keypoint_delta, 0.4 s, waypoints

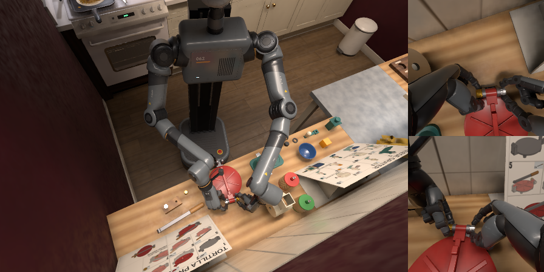R 132 1033 179, 56 83 6, 2 6 -100, 5, tips 15 34 121, 25 66 124, 6 45 63, -14 43 57. L 205 1032 193, -59 66 46, -41 -74 54, 15, tips 17 -24 124, 25 -68 125, 6 -44 72, -13 -40 65. Base. Camera 1070, 3 89 45, 100 -4 0

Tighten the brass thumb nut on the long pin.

R501500502501500501502500492t502495502i500500501m500499512r500497510 L500499500504505497500498501t500498500i500501500m500500501r500500501 B500500500
